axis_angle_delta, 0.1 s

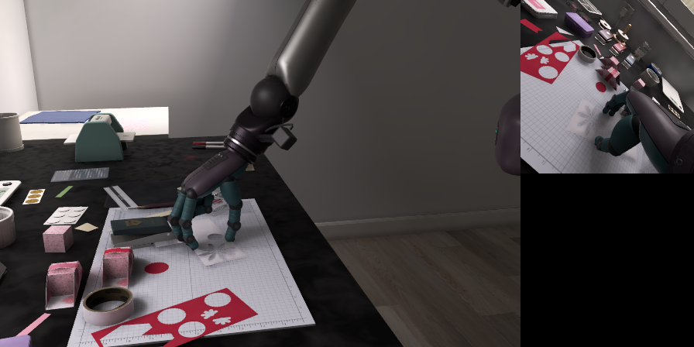R 517 282 18, -1 3 -100, 55 84 2, 47, tips 15 15 124, 23 75 125, 6 78 124, -10 40 63, -21 39 57. Camera 45 820 344, 55 -78 -30, -82 -57 0

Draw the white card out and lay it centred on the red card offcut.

position: 0.0 0.0 0.0; gripper: 3.2; thumb: 0.0 0.7 -0.1; index: -0.1 -0.5 -0.1; middle: 0.0 -0.2 0.0; ring: 0.0 0.0 -0.2; little: 0.1 0.0 -0.2
